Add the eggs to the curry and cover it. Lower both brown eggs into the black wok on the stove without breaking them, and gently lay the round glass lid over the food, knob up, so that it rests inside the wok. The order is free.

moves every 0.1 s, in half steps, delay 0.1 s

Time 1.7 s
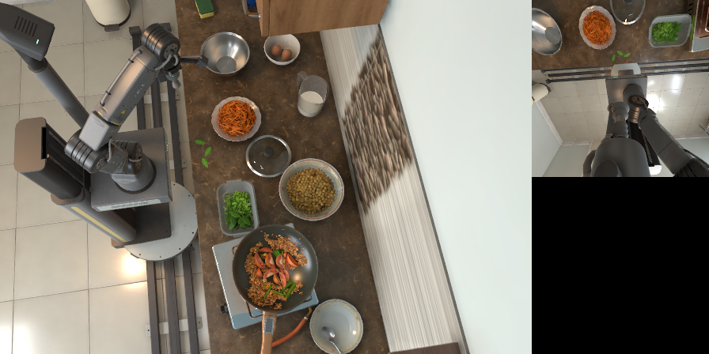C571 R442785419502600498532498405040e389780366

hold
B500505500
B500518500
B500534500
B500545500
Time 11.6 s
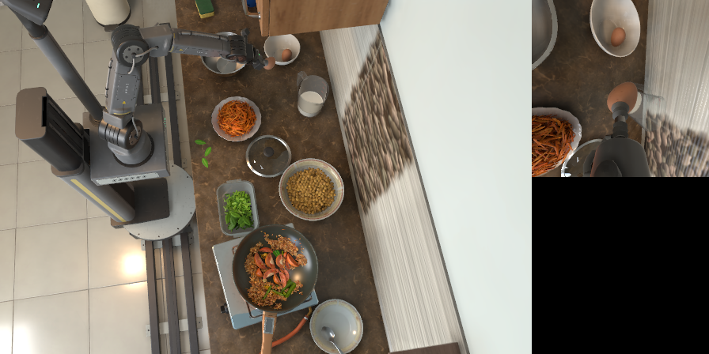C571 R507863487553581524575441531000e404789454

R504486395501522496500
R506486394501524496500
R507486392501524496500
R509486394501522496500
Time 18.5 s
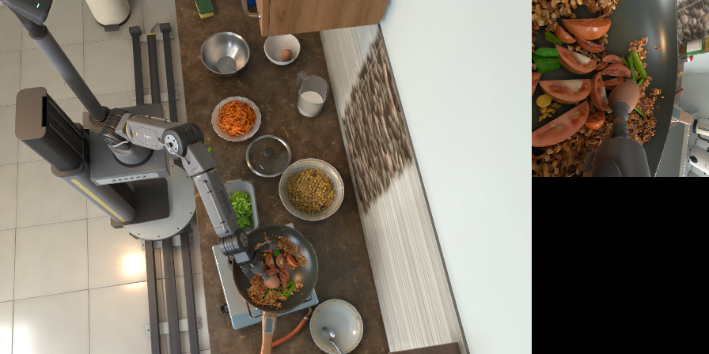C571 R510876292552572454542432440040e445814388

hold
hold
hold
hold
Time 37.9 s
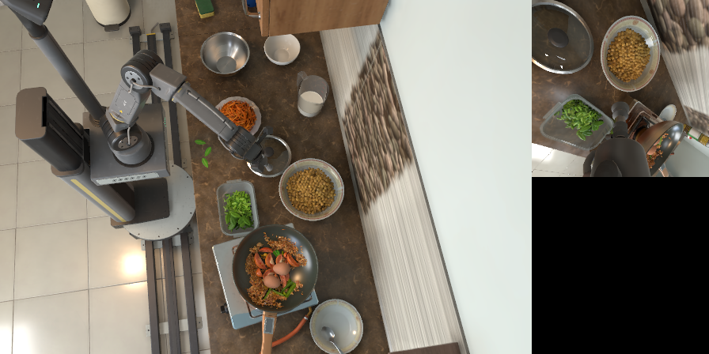C571 R511854384545589491586454478040e417786430

R501540596502476524500
R501550588502480527500
R501562576502484530500
R501572562500488531500
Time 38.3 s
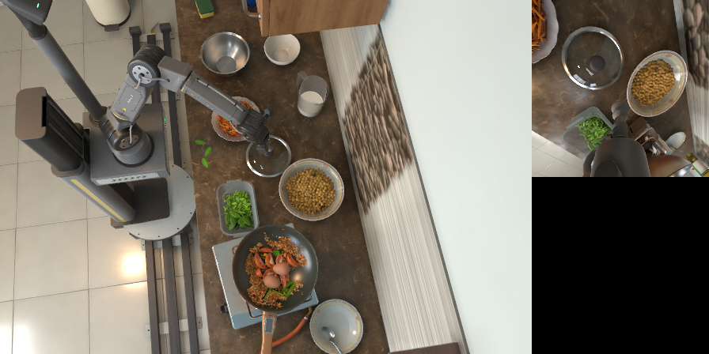C571 R511864404528596498596472493040e420789437

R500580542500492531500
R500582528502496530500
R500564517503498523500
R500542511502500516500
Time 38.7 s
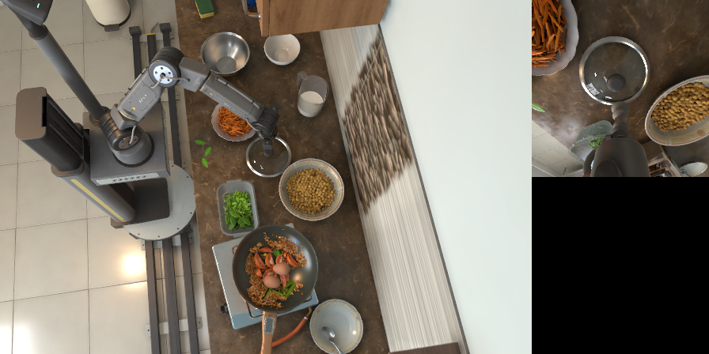C571 R511881413505600500600495498040e432798443

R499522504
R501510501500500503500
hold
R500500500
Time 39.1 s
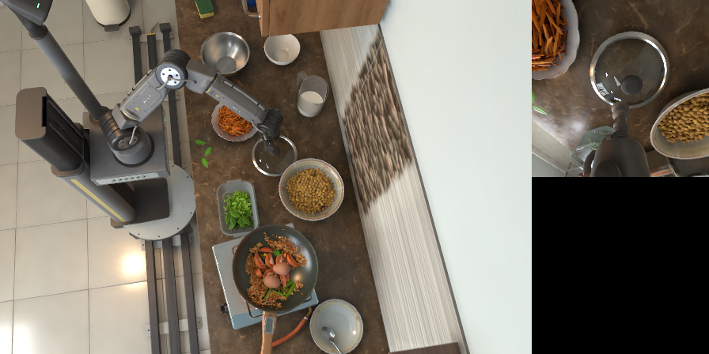C571 R512885414500600500600500498040e436803443

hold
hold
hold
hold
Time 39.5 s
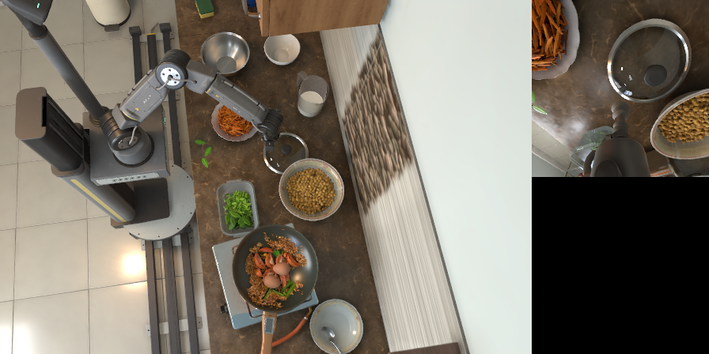C571 R511885414500600500600500498040e436803443

R503500500
R520502503
R541504507500498500500
R562506511
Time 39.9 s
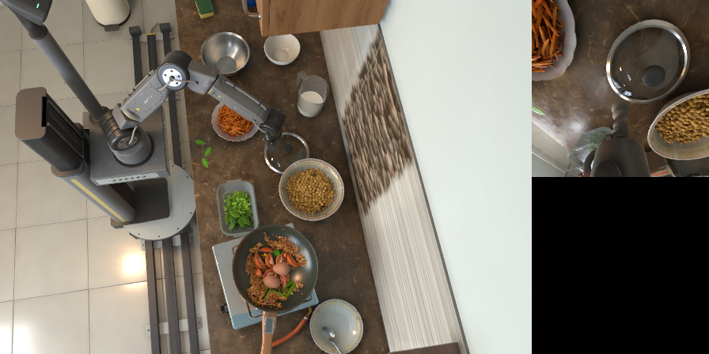C571 R514886415500600500600500498040e437804443

R575506512500498500500
R564506509
R544504507501498499500
R523500505501498499500
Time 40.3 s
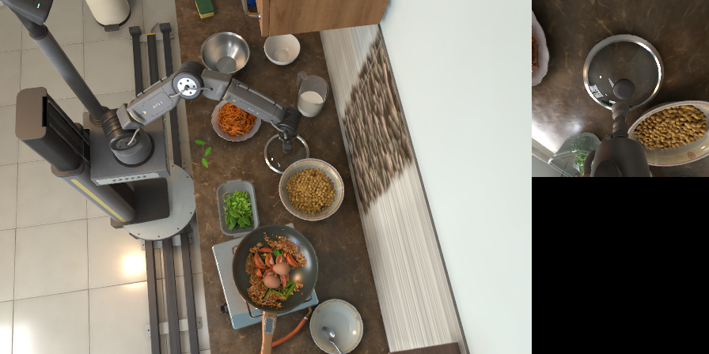C571 R528887417500600500600500499040e447814441

R510500501
hold
hold
R497520500500500500460
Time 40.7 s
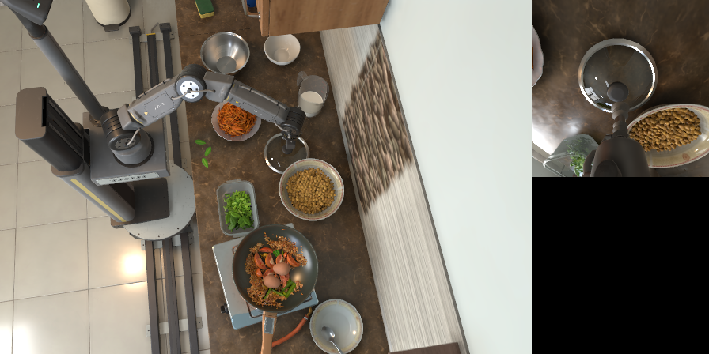C571 R531887417500600500600500500040e449817440

R497538500
R499542499
R499538499e507518510
R500530500
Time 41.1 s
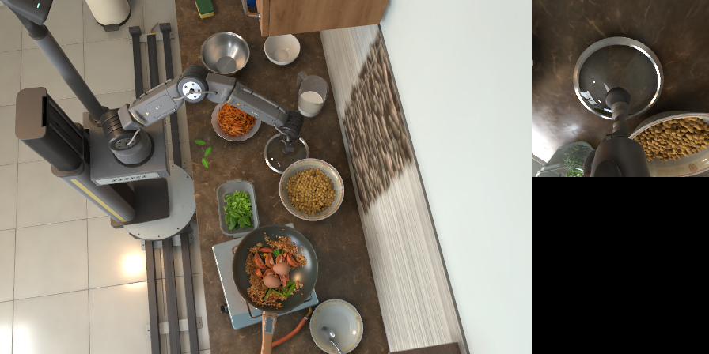C571 R530894417500600500600500500000e450818440

R499522501
R499512499
hold
hold
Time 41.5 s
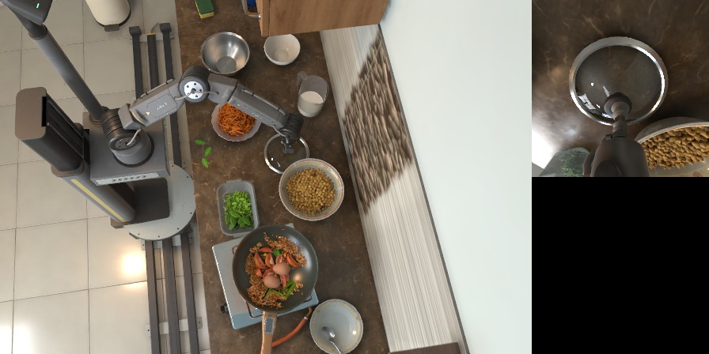C571 R530898417500600500600500500000e451821441

R499490504
R496476513
R489458531
R479446547
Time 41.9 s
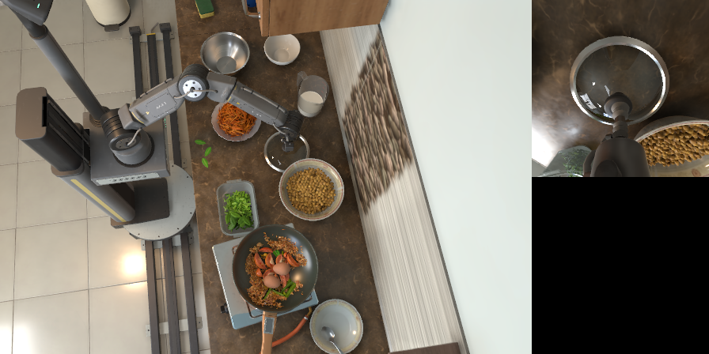C571 R529894419500600500600500500000e450819442

R468436547
R458428534
R449420515
R443414501
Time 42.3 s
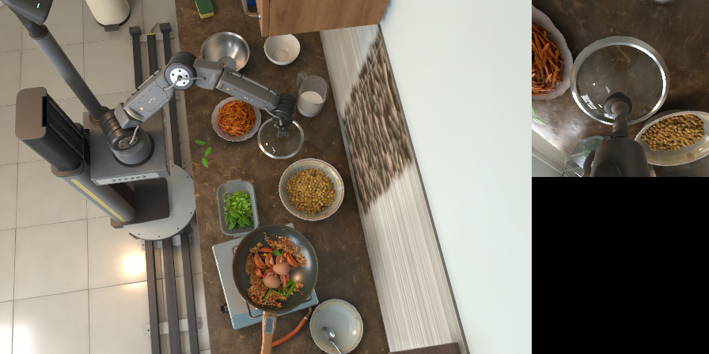C571 R522880428500600500600500500000e441810447

R440412489
R439412485
R439412485
R439410485e433452482
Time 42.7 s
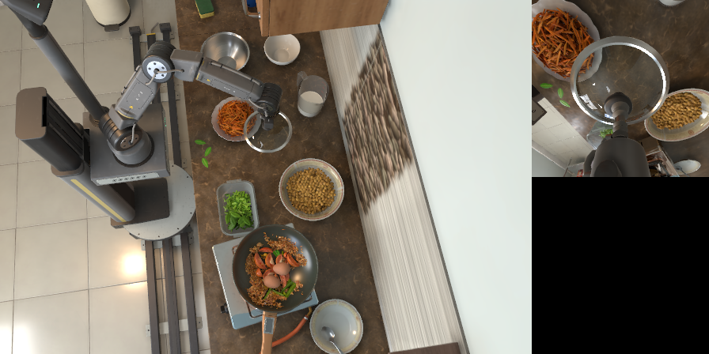C571 R509861426500600500600500500000e427796445

R440412484
R443418487
R453432488
R467450490
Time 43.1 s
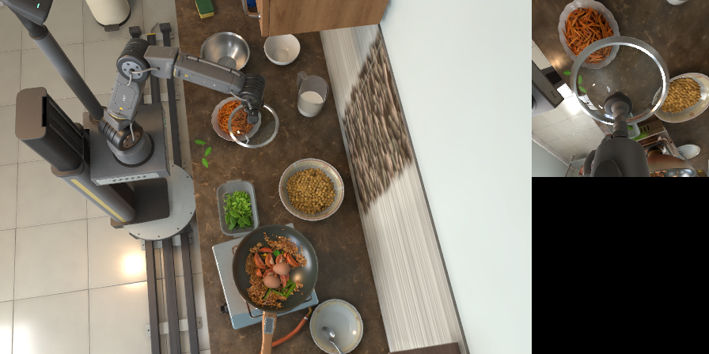C571 R496843423500600500600500500000e412786440

R483472495
hold
hold
hold
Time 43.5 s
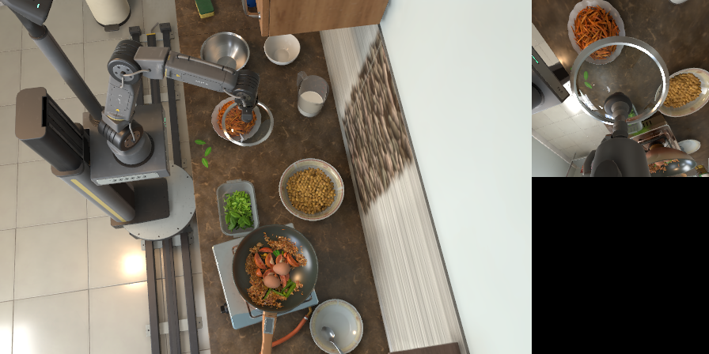C571 R492839422500600500600500500000e406783436

B500498500
B500492500
B500483500
B500474500
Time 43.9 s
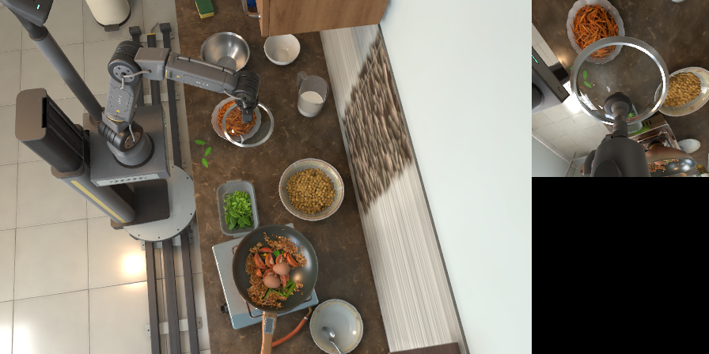C571 R493839420500600500600500500000e407783435

B500466500
B500459500
B500452501
B500446501
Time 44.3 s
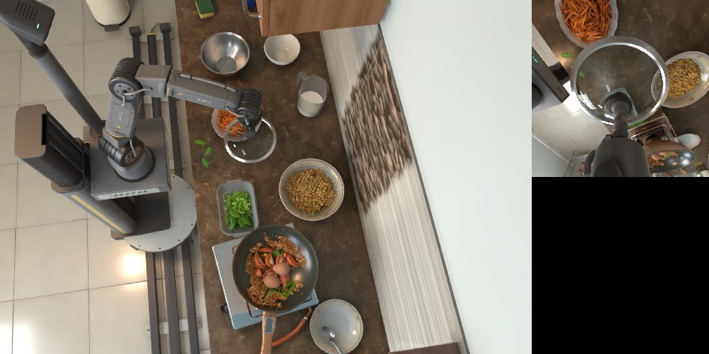C571 R495839404500600500600500500000e409783421

B500441500
B500437500
B500434500
B500432500
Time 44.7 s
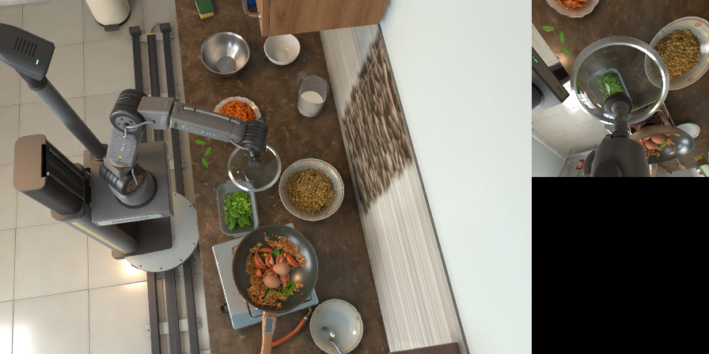C571 R500839378500600500600500500000e413783396

B500431501
B500431501
B500433500
B500435500
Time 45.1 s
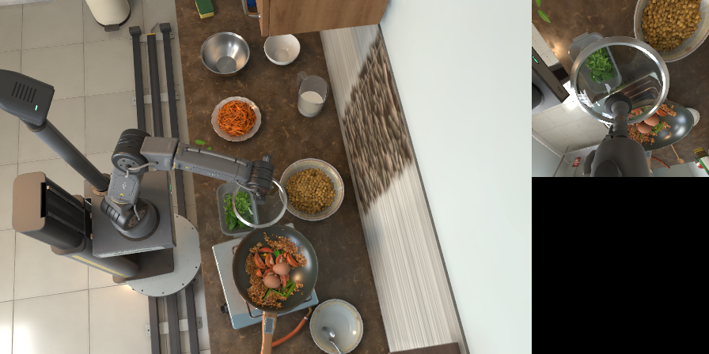C571 R504839348500600500600500500000e418783366

B500438500
B499443500
B499448501
B500454501
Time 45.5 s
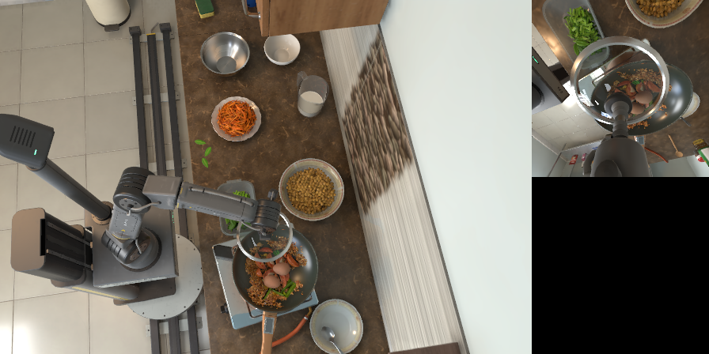C571 R508839321500600500600500500000e422783338

B500462500
B500469500
B500477500
B500485500
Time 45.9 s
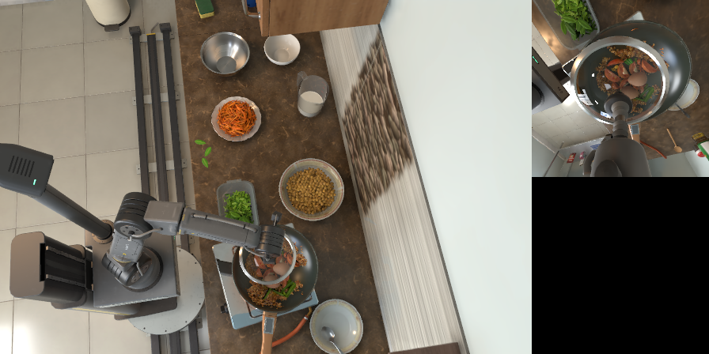C571 R511839306500600500600500500000e425783321

hold
hold
hold
hold
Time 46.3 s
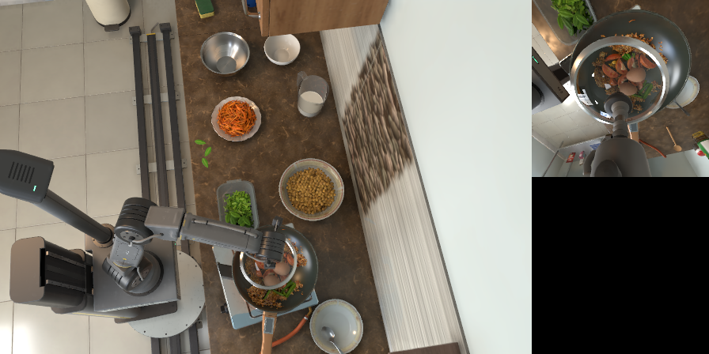C571 R511839304500600500600500500000e425783317

hold
hold
hold
hold
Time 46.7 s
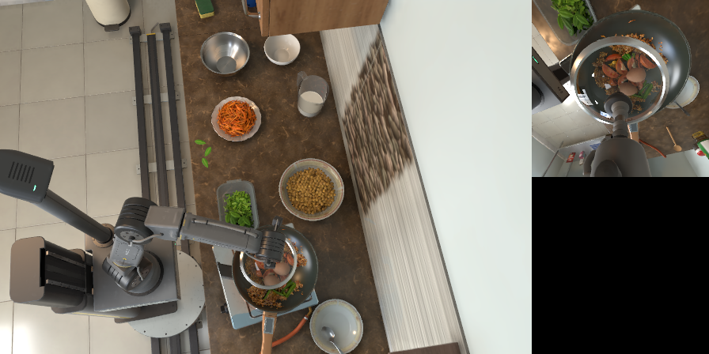C571 R511839304500600500600500500000e425783318

hold
hold
hold
hold
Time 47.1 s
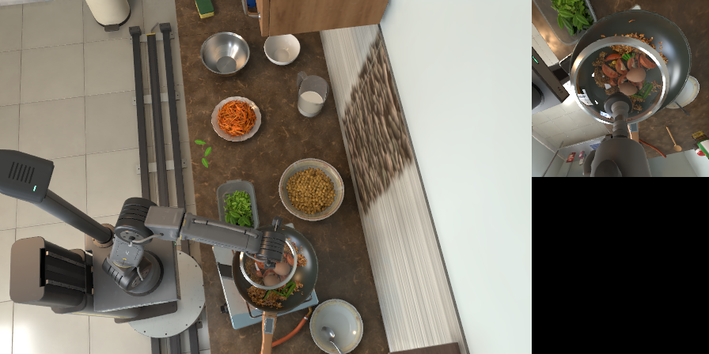C571 R511839304500600500600500500000e425783317

R507514501
R516530501
R518548501500500503500
R516560501
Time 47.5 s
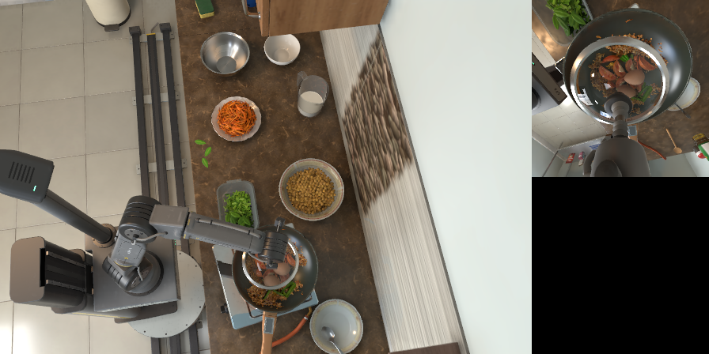C571 R514844304500600500600500500000e427784319

R509558503
R501546501
R499530501
R500518500
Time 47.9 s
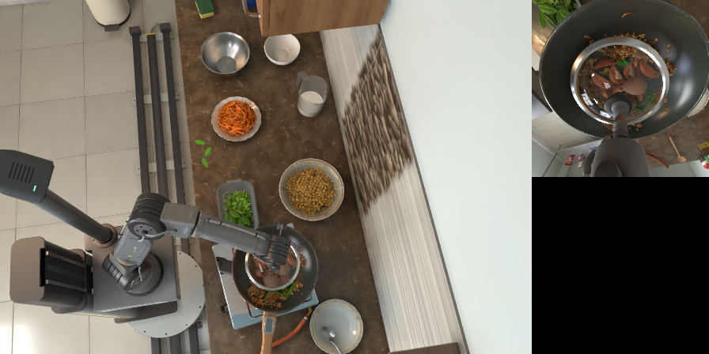C571 R515855304499600500600501500000e432787322

R500512500
R499510499
hold
hold
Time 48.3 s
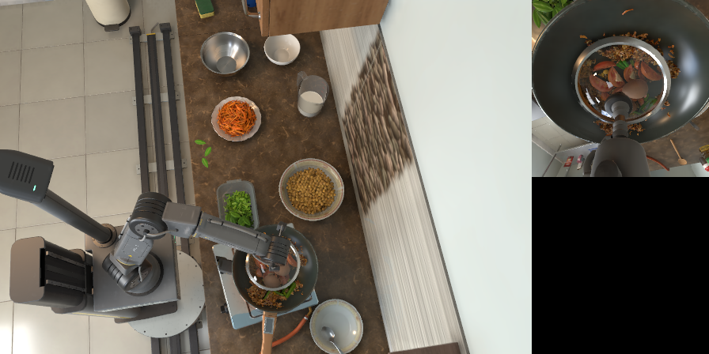C571 R515858304499600500600501500000e433787322

hold
hold
hold
hold
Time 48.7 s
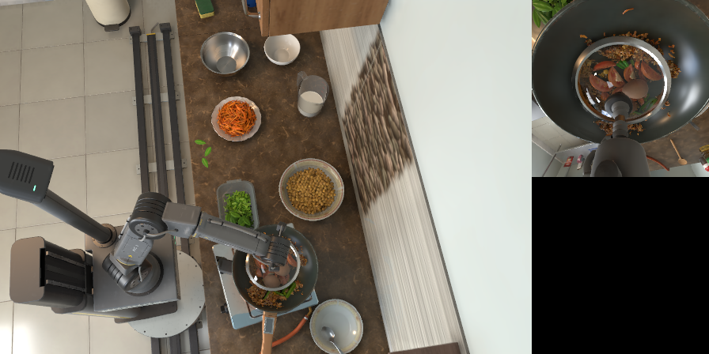C571 R515858304499600500600501500000e433787322

R500502500500500500530
hold
hold
hold
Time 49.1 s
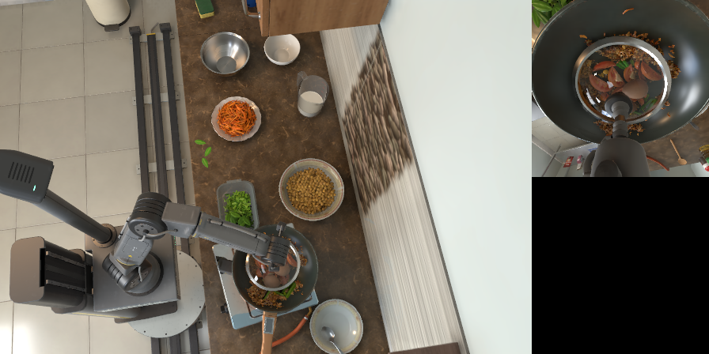C571 R515858304500600500600500501000e433787322

hold
hold
hold
hold
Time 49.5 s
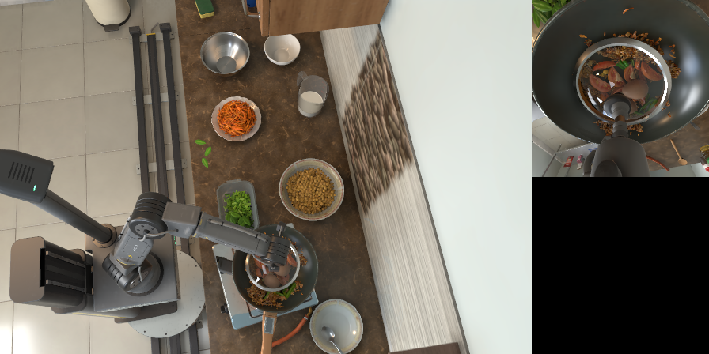C571 R515858304499600500600501500040e433787322

hold
R500496500
R500488500
R500478500
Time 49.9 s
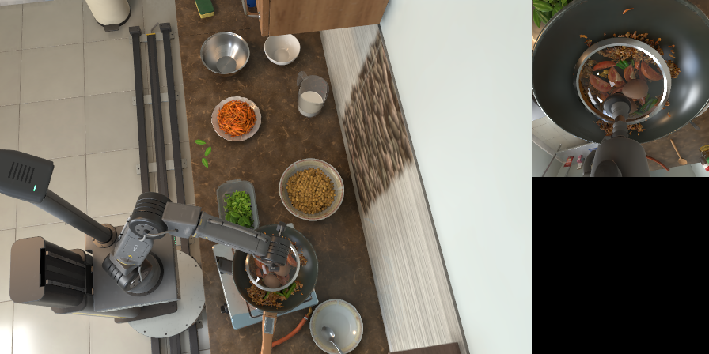C571 R515858304499600500600501500040e433787322

R500464500
R500448500
R494432500500502492500
R484422499501504482500
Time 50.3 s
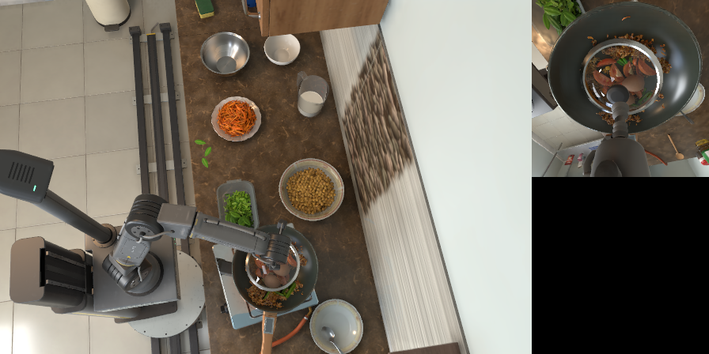C571 R515848304500600500600500500040e431786321

R472424498501504473500
R469438498501506467500
R466452498502508466500
R466462498505506466500
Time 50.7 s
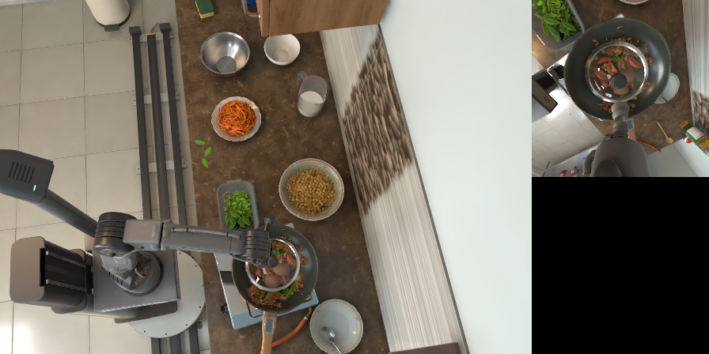C571 R509833304522598501598478496040e414778307

R469468498505506466500e430512351
R469468498504506465500e434522385
R467468499504506465500e433524420
R469470498505506466500e434522444
